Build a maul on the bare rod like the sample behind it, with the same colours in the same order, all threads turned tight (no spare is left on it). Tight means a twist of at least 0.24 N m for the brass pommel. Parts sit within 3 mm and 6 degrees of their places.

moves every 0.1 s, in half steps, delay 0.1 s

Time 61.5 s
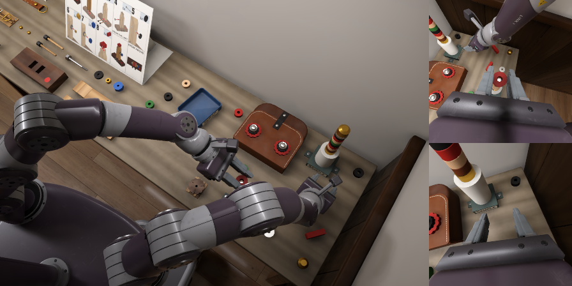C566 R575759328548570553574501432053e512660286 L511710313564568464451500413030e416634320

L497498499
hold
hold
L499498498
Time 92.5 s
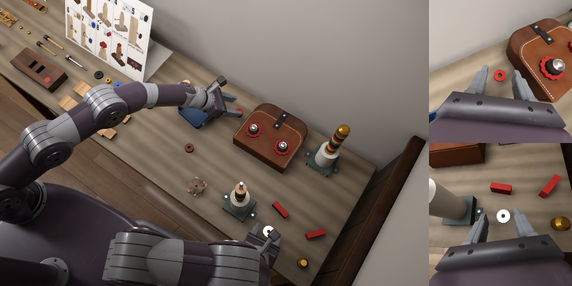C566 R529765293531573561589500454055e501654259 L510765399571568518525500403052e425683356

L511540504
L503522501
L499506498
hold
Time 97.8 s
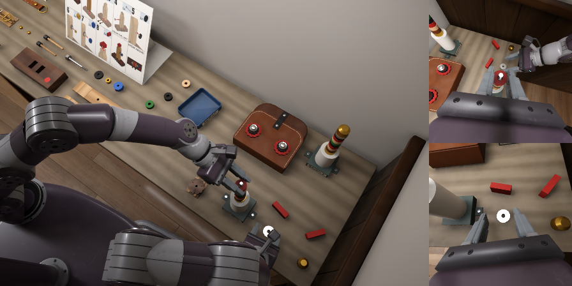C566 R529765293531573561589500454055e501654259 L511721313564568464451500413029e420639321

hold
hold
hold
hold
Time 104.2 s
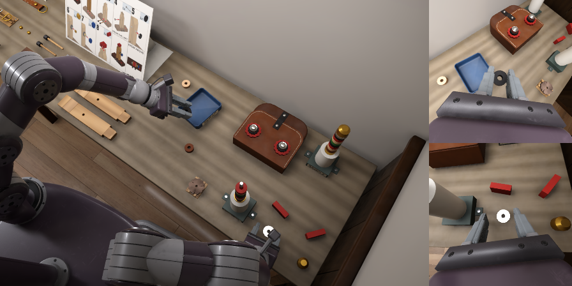C566 R529765294531573561589500454055e501654259 L472737380571571502502501400029e401642350

L550446409499526498500
L550444409499526498500
L550446409497526499500
L550446409498526501500
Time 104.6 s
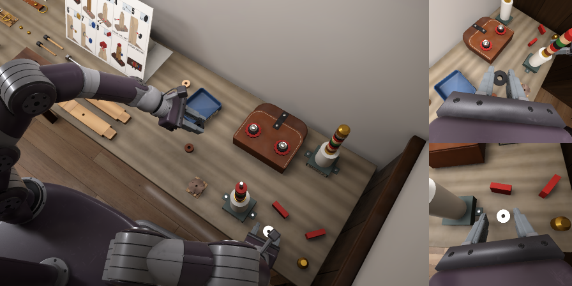C566 R529765294531573561589500454055e501654259 L483726360570570489484501401029e404636340

L550444409500526500500
L549444409499526498500
L549446409499526498500
L550450407499526498500
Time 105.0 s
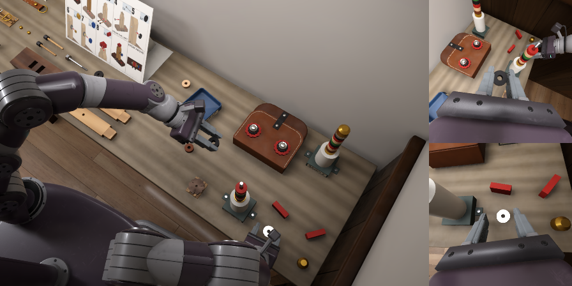C566 R529765294531573561589500454055e501654259 L495715341567570475465500406029e406632331

L550456407499524498500
L550474409499518498500
L548494414497510499500
L538508434
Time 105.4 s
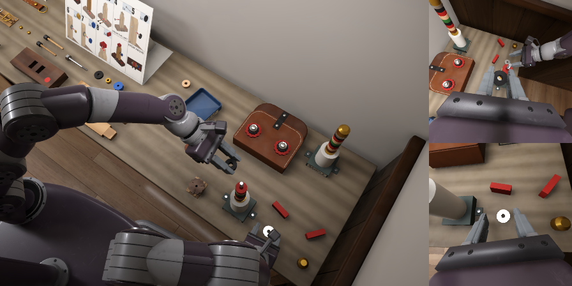C566 R529765293531573561589500454055e501654259 L504708323562571466452500412029e411632324

L526512455499502498500
L511508477
hold
hold
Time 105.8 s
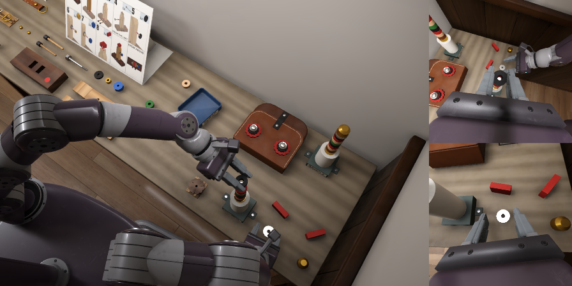C566 R529765293531573561589500454055e501654259 L511710313562570464450500413029e416635320

hold
L497500499
L499504498
L499506498
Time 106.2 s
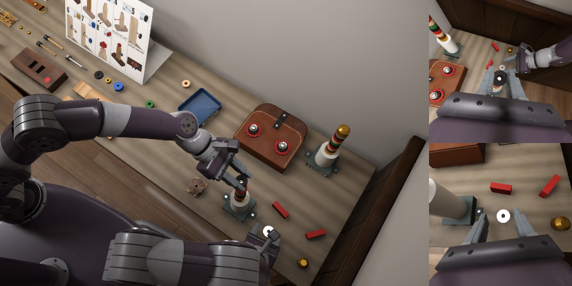C566 R529765293531573561589500454055e501654259 L511710313562570464450500413029e416635320

L497506499
L496508500
L496510500
hold
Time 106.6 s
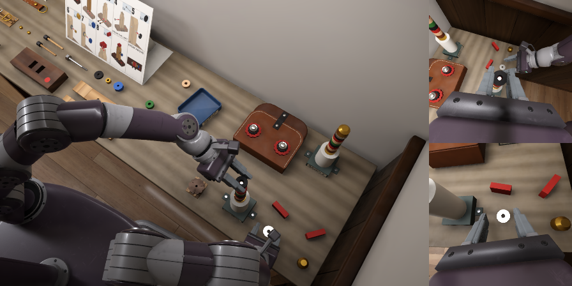C566 R529765293531573561589500454055e501654259 L511712313562570464450500413029e417636320

hold
hold
R507514510 L497516499
R514528520 L497532499
R513534518 L498536501
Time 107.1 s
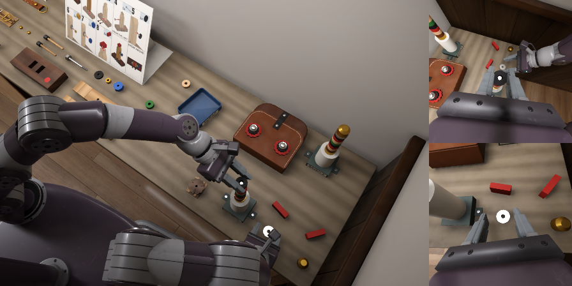C566 R530766294531573561589500454055e502656259 L511714313562570464450500413029e418637320

R507532510 L498530501
R499518503 L497516499
hold
R497498499
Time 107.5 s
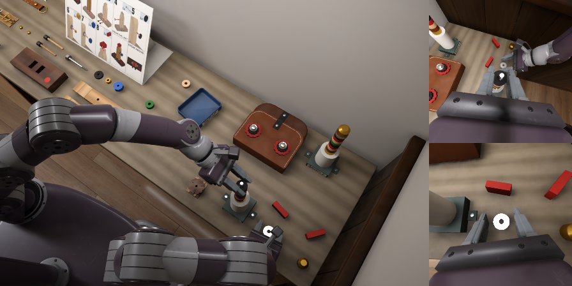C566 R532773297531573561589500454055e505662261 L511721313562570464450500413029e420640321

hold
hold
R499498498500500500460 L496500500501500502524
R497498499500500500460
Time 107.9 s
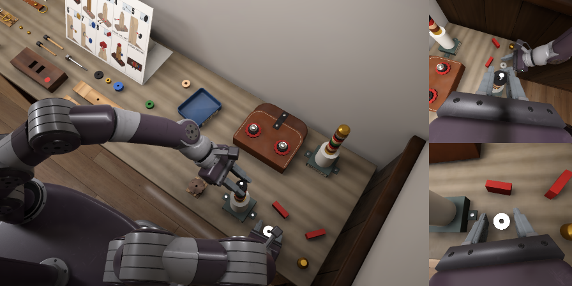C566 R532773297531573561589500454055e505662262 L511721313562570465450500413029e420640321

R497496499500500500460 L497500499500500500500
R498496501500500500490
R498498501500500500490
R497498499500500500490
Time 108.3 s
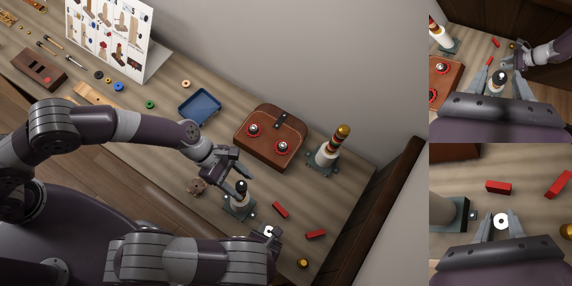C566 R532773297531573561589500454032e505662261 L511721313562570465450500413053e420640321

hold
hold
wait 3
R497474499 L479490507
R496448502 L462482518
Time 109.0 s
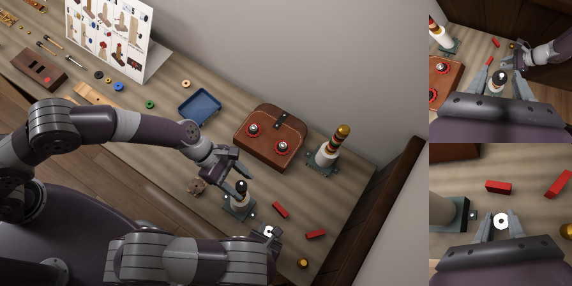C566 R532772297531573561589501454032e505662261 L511721313562570465450500413053e420640321

R491422504500498500500 L443476529
R488404508500494500500 L431482536
R483396515500490500500 L432516538500496500500
R476396520500486500500 L441550534500490500500
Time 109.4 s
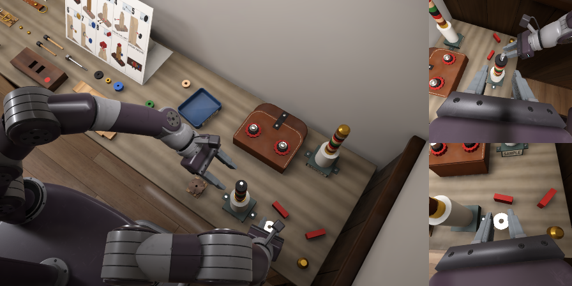C566 R531755298530573561590500456032e498648262 L499717320563570465451500413053e412634323

R475394522502484499500 L446570531500490500500e504512522
R475394522503482501500 L448576531500490500500e510520526
R475396522501482502500e428434507 L451574532500490500500e510526526
R471396524500484500500 L453570528500490500500
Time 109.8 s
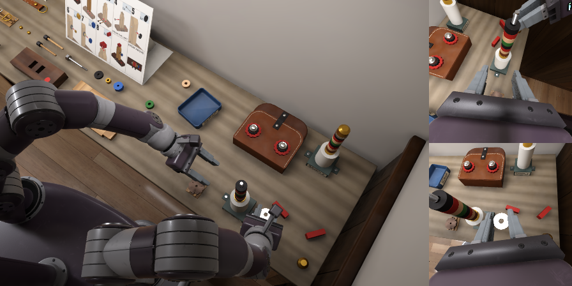C566 R526732303523573564594500466032e485629265 L488732327565569470458500409053e411636328

R468394526502484499500 L461552520500492500500
R465400529503484501500 L471534513500494500500
R453428541501486502500 L484520508
R444460550 L493510503
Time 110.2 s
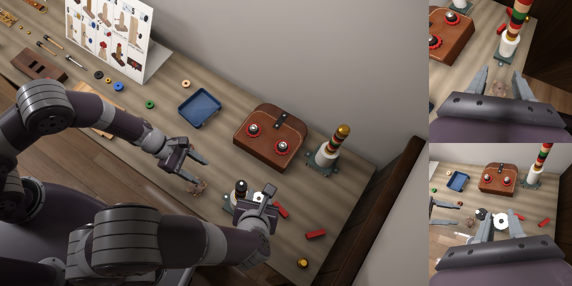C566 R518711309516574566597500477032e466618266 L480743331567569473463500407053e412642333

R448488546503496501500 L496504502
R460504534
R477506517 L497498499
hold
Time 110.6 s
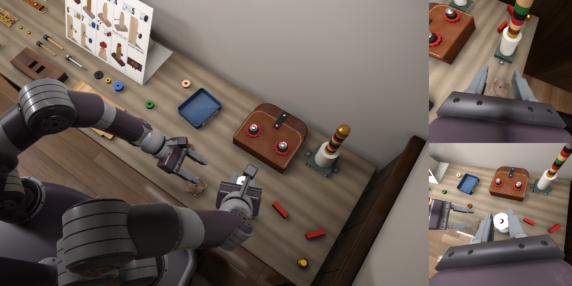C566 R509710317514573567598500479032e457616267 L480744332567569473463500407053e413643333

hold
hold
R498500501
R496502502
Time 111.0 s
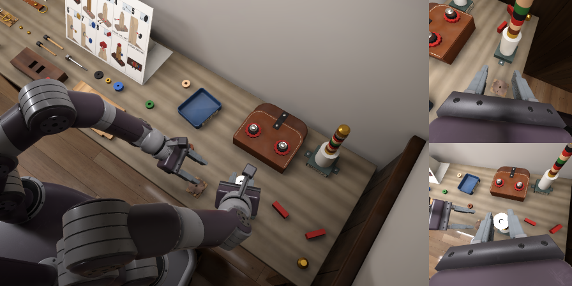C566 R509710317513573567598501480032e457616267 L480744332567569473463500407053e413643333

R496504500
R497504499e511496504
R497506499
R497510499
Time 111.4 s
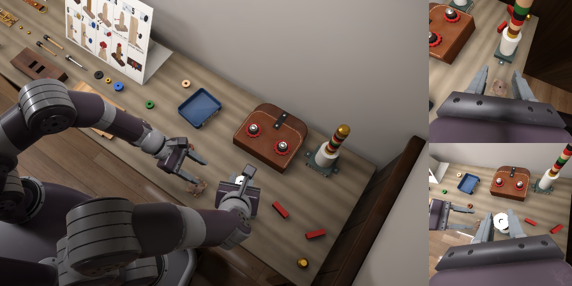C566 R509711318513573567598501480032e458616267 L480744332567569473463500407053e413642333

hold
hold
R497498499499500498500
hold
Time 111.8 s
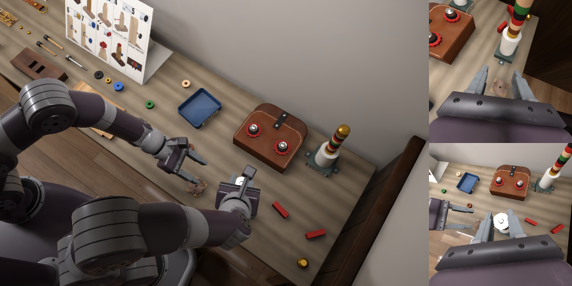C566 R509713318513573567598501480032e460616268 L480744332567569473463500407053e413642333

hold
R497506499
R497518499
R497520499
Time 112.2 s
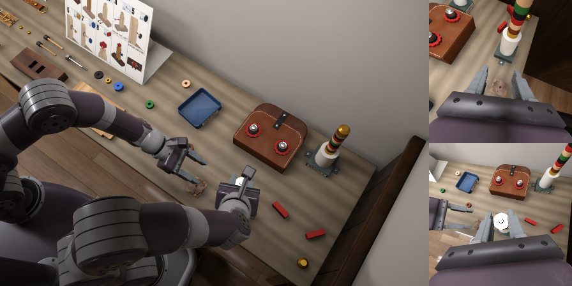C566 R509714318514573567598500480032e460616268 L480744332567569473463500407053e413642333

R497514499500500500524
R496508500
Re510498502
hold
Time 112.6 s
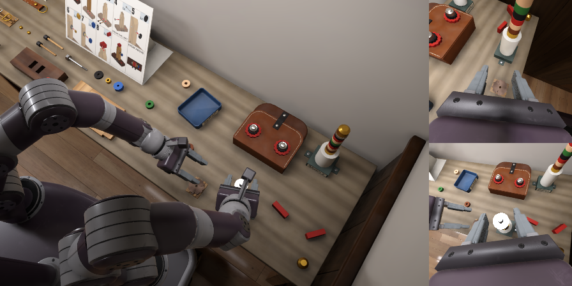C566 R509717318514573567598500480056e463618269 L480744332567569473463500407053e413642333

hold
L497498499500498500500
hold
hold
